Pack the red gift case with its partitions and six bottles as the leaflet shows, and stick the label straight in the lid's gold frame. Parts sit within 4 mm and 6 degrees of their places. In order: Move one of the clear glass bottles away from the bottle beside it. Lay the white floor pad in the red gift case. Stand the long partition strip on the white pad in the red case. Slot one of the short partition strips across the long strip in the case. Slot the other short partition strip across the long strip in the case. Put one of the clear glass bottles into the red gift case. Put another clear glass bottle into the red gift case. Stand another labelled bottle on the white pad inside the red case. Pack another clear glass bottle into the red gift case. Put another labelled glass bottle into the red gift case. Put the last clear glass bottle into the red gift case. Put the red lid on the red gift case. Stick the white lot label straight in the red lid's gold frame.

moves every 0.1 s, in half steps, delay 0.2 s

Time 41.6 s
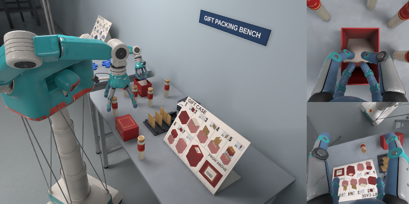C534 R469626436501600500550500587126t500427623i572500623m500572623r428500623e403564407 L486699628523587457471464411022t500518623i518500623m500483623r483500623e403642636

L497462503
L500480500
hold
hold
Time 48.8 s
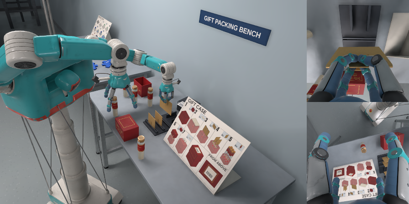C534 R469626436500600500550500587126t500427623i572500623m500572623r428500623e403564407 L524684529500600500597500476004t500508622i508500624m500491623r491500623e481640587

L477438545e487444551
L474448555
L472458564
L469470573
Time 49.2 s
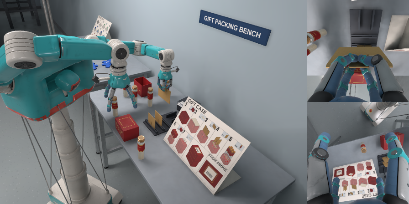C534 R469626436500600500550500587126t500427623i572500623m500572623r428500623e403564407 L521669537500600500597500476004t500508622i508500624m500491623r491500623e481627597

L465480579
L460492589
L459500593
L461504586
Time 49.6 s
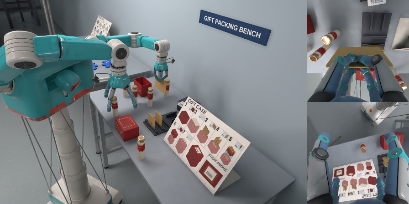C534 R469626436500600500550500587126t500427623i572500623m500572623r428500623e403564407 L514662555500600500597500476004t500508622i508500624m500491623r491500623e468615615

L463506581
L467508574500502500500
L469508567e454348469
L471506566
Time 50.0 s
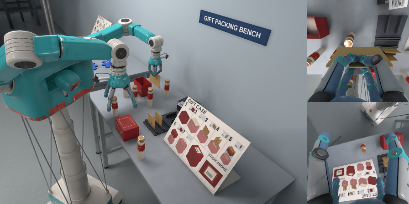C534 R469626437500600500550500587126t500427623i572500623m500572623r428500623e403564407 L506664574500600500597500476004t500508622i508500624m500491623r491500623e453590622

L470506577
L461510595
L457512607502500499500
L455512607
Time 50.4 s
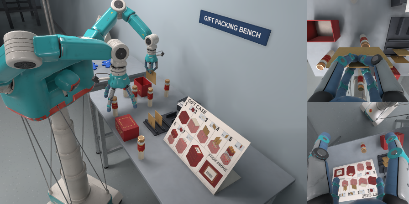C534 R469626436500600500550500587126t500427623i572500623m500572623r428500623e403564407 L501666588500600500597500476004t500508622i508500624m500491623r491500623e447572617

L454514605
L458522598
L466534583
L477546558t500496498i490501495m501507497r508501496
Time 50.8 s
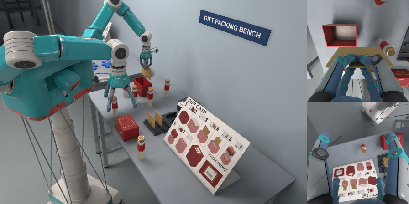C534 R469626436500600500550500587126t500427623i572500623m500572623r428500623e403564407 L491670613500600500597500476004t500508622i508500624m500491623r491500623e438565616

L485552532
L492546515
L496532508
L499514503i490501495m501507497r508501496
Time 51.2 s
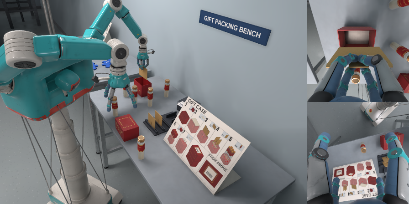C534 R469626437501600500550500587126t500427623i572500623m500572623r428500623e403564407 L487679624500600500597500475004t500508622i508500624m500491623r491500623e440569618

Li490501494m501507496r508501495
hold
hold
L499502498504500501500i490501495m501507497r508501497
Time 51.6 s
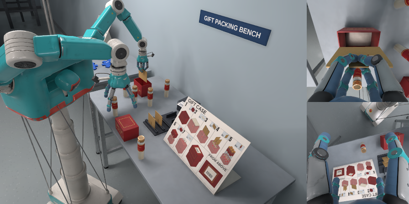C534 R469626436501600500550500587126t500427623i572500623m500572623r428500623e403564407 L486684625500600500597500475004t500508622i507500624m500491623r491500623e442572619

L499506498508502504500t500495498i490501495m501507497r508501497
L499508498508502504500i490501495m501507497r508501496
L502506499508502504500i490501494m501507496r508501495
L499508498505502503500i490501494m501507496r508501495
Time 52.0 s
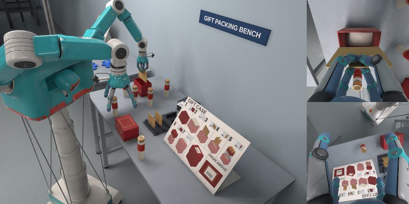C534 R469626436501600500550500587126t500427623i572500623m500572623r428500623e403564407 L486685624498600504597503475004t500508623i508500624m500491623r491500623e444573619

L497510499i490501494m501507496r508501496
L499508498i490501494m501507496r508501496
L501504497i490501494m501507496r508501496
L500504500497500499500i490501495m501507497r508501496
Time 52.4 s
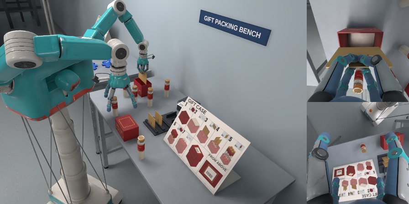C534 R469626436501600500550500587126t500427623i572500623m500572623r428500623e403564407 L486687624497600507596505474004t500508623i508500623m500491623r491500623e445574619

L499510503495500497500i490501495m501507497r508501496
L496520506494500496500i490501495m501507497r508501496
L496524506494500496500i490501494m501507496r508501496
L497514505i490501494m501507496r508501496
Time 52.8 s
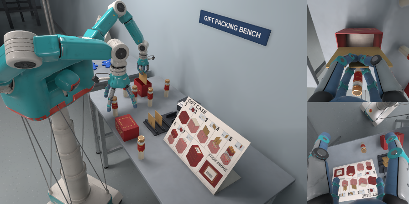C534 R469626436501600500550500587126t500427623i572500623m500572623r428500623e403564407 L487689624498600505596503474004t500508623i508500623m500491623r491500623e445575620

L499502503i490501494m501507496r508501496
Li490501495m501507497r508501496
Li490501495m501507497r508501496
L498500501t500495497i490501495m501507497r508501496
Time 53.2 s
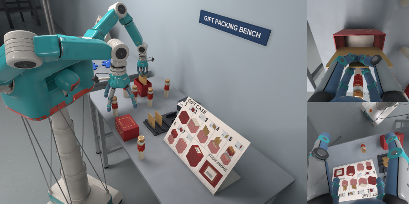C534 R469626436500600500550500587126t500427623i572500623m500572623r428500623e403564407 L486692625500600502596501474004t500508623i508500623m500491623r491500623e446578621

L498514501i490501495m501507496r508501496
L498530501500498500500i490501495m501507496r508501496
L500540500497496499500i490501494m501507496r508501496
L500546500497496499500i490501494m501507496r508501496
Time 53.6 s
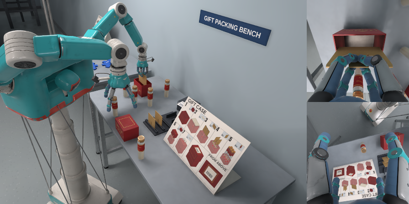C534 R469626436501600500550500587126t500427623i572500623m500572623r428500623e403564407 L486694624500600503596501474004t500508622i508500624m500491623r491500623e447579621

L499546503499496498500i490501494m501507496r507501496
L498544501499496498500i490501495m501507497r507501496
L496532501i490501495m501507497r507501496
L499522503i490501495m502507496r507501496
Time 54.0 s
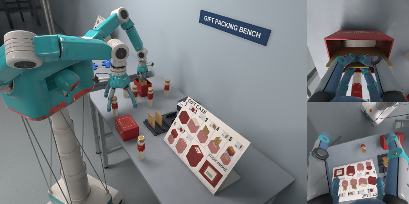C534 R469626436501600500550500587126t500427623i572500623m500572623r428500623e403564407 L486705624501600501597500477004t500508622i507500623m500491623r491500623e450589625

L499512504i490501494m502507496r507501496
L497510503i490501494m502507496r507501496
Li490501495m502507497r507501497
Li490501495m502507497r507501497
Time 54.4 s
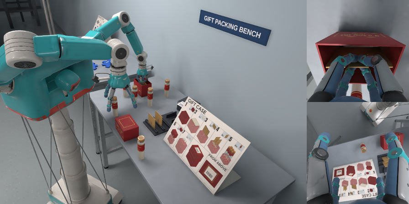C534 R469626436501600500550500587126t500427623i572500623m500572623r428500623e403564407 L486710625501600501597500477004t500508622i507500623m500491623r491500623e450593626

Li490501495m502507497r507501497
Li490501495m502507496r508501496
Lt500496498i492501496m501505497r506501497
Lt500499499i497500499m500502499r502500499
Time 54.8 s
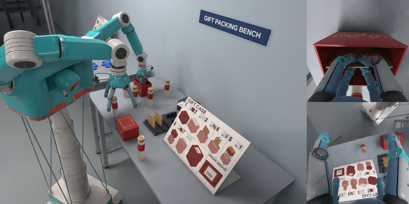C534 R469626436501600500550500587126t500427623i572500623m500572623r428500623e403564407 L486711625501600501597500477004t500508622i508500623m500491623r491500623e450593626

Lt500501500i501500500m500499500r499500500
Lt500502500i502500500m500498500r498500500
Lt500503500i503500500m500497500r497500500
Lt500503500i503500500m500497500r497500500
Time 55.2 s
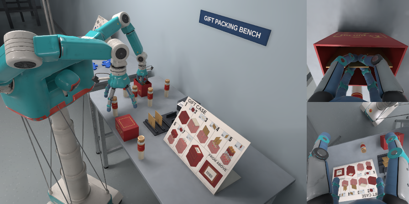C534 R469626436501600500550500587126t500427623i572500623m500572623r428500623e403564407 L486711625501600501597500477006t500509623i509500624m500490623r490500623e450593626

Lm500497500r497500500
Li504500500
Lt500501500i503500499m500499500r499500500
hold
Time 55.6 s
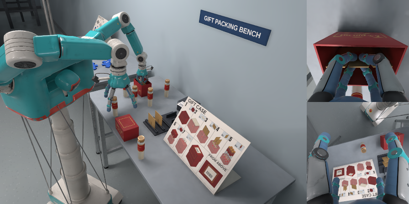C534 R469626436501600500550500587126t500427623i572500623m500572623r428500623e403564407 L486711625501600501597500477012t500512623i511500624m500487623r487500623e450593626

hold
hold
Lt500504500i504500500m500496500r496500500
hold
hold
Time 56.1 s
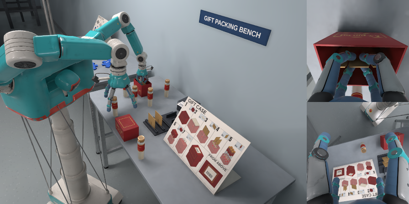C534 R469626436501600500550500587126t500427623i572500623m500572623r428500623e403564407 L486711625501600501597500477015t500514623i515500623m500486623r486500623e450593626

hold
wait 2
L500496500
L500492500
hold
